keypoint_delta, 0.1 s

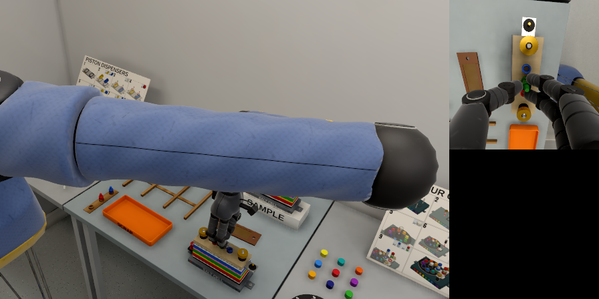R 57 812 745, -2 100 -2, -55 -3 -83, 3, tips 0 -14 177, 15 13 179, -15 11 178. Base. Camera 948, 4 56 83, 100 -7 0

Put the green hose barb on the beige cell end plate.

R501502501497501497502501504t500504499i500495498m500498499 B500500500
